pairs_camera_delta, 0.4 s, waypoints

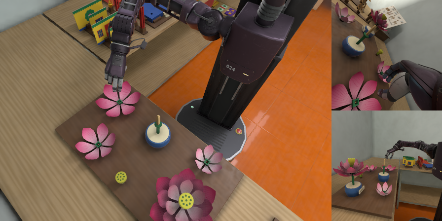R -173 -91 725, -26 62 74, -2 77 -64, 26, tips 13 20 104, 20 59 105, 5 58 105, -8 34 56, -18 33 50. Base. Camera 752, 4 -52 -86

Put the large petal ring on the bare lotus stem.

position x=-14 y=+4 z=+27 rotation rx=+8.2 ry=-15.3 rz=-20.8 grip=-1 thumb thumb_x=+0 thumb_y=+0 thumb_z=+0 index index_x=+0 index_y=+0 index_z=+0 middle middle_x=+0 middle_y=+0 middle_z=+0 ring ring_x=+0 ring_y=+0 ring_z=+0 little little_x=+0 little_y=+0 little_z=+0 | base forward=+0 left=+0 turn_left=+0.0
